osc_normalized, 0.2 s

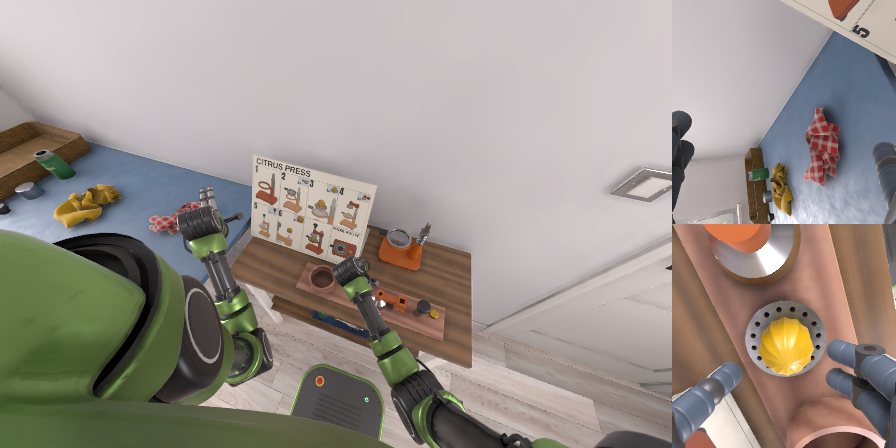R 471 59 69, 0 0 -100, -95 30 0, 62, tips 0 -40 146, 12 39 146, -12 38 146. L 461 567 340, 70 63 -34, -26 -23 -94, 126, tips 0 75 145, 12 -74 147, -12 -74 147. Base. Camera 104 25 911, 59 19 -79, 31 -95 0

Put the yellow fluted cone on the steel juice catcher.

[-0.001, -0.003, -0.124, 0.011, 0.007, 0.001, 0.01, 0.000, 0.000, 0.000, 0.000, 0.000, 0.000, 0.000, 0.000, 0.000, 0.000, 0.000, 0.000, 0.000, 0.000, 0.000, -1.00, 0.000, 0.000, 0.000, 0.000, 0.000, 0.000, 0.000, 0.000, 0.000, 0.000, 0.000, 0.000]
